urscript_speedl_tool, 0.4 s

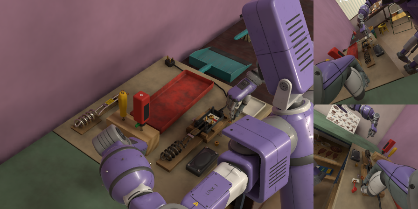R 316 1022 1171, -12 99 -12, -86 -16 -49, 0, tips 15 37 124, 16 58 125, 7 45 63, -10 43 55. L -38 945 829, 0 100 0, -49 0 -87, 0, tips 21 -44 80, 17 -46 124, 6 -44 75, -10 -40 66. Base. Camera 1926, 1 64 77, 100 -2 0

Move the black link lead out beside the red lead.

speedl(in_tool([0.001, -0.011, 0.036, -0.01, 0.01, 0.01]), a=5) # right
rq_move(254) # right
set_thumb([0.000, 0.000, 0.000]) # right
set_index([0.000, 0.000, 0.000]) # right
set_middle([0.000, 0.000, 0.000]) # right
set_ring([0.000, 0.000, 0.000]) # right
speedl(in_tool([0.000, 0.000, 0.000, 0.00, 0.00, 0.00]), a=5) # left
rq_move(255) # left
set_thumb([0.000, 0.000, 0.000]) # left
set_index([0.000, 0.000, 0.000]) # left
set_middle([0.000, 0.000, 0.000]) # left
set_ring([0.000, 0.000, 0.000]) # left
set_base([0.000, 0.000, 0.000])
